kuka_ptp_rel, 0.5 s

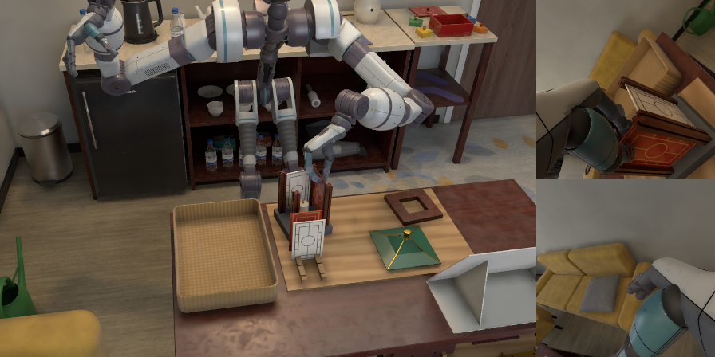R joints 9 59 85 129 71 -108 100, 394 -653 1257, 75 33 -58, 18 -94 -29, 119, tips 21 -14 152, 30 130 154, 6 130 155. L joints 86 37 -49 111 63 -68 -31, 757 33 977, 46 1 -89, -15 99 -6, 0, tips 21 -48 152, 34 -67 154, 9 -67 154. Torso joints 402. Base. Camera 2075 -375 2015, -78 14 -61, 17 99 1

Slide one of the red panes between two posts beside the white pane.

R: PTP_REL {A1 -0.01, A2 0.04, A3 -0.05, A4 -0.01, A5 -0.02, A6 0.03, A7 0.04}
L: PTP_REL {A1 -0.63, A2 0.10, A3 -0.14, A4 0.04, A5 -0.50, A6 0.62, A7 -0.22}
L: SET_thumb({thumb_x 0.1, thumb_y 9.7, thumb_z 3.0})
L: SET_index({index_x 0.9, index_y -4.7, index_z 1.8})
L: SET_middle({middle_x 0.7, middle_y -5.9, middle_z 3.0})
